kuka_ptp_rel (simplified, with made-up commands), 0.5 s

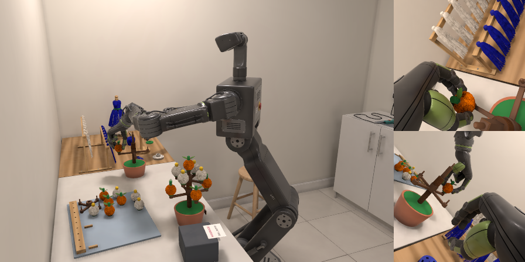R joints 52 40 -63 82 -49 36 98, 554 -58 142, 27 56 -78, 18 77 61, 20, tips 15 29 124, 24 64 126, 7 65 125, -10 40 66, -22 39 60. L joints 79 40 -84 94 49 -67 58, 594 172 163, 3 2 -100, -100 4 -3, 31, tips 16 -20 125, 25 -66 125, 7 -67 126, -10 -43 56, -22 -42 51. Torso joints 452. Base. Camera -263 1544 721, 29 -91 -29, -95 -30 -1

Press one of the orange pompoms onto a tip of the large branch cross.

R: PTP_REL {A1 -0.14, A2 -0.21, A3 0.09, A4 -0.39, A5 0.07, A6 0.16, A7 -0.29}
R: GRIP(20.0)
L: PTP_REL {A1 -1.45, A2 -0.56, A3 -0.96, A4 -1.80, A5 -0.58, A6 2.11, A7 0.08}
L: GRIP(16.7)
SET_torso({t1 1.3})
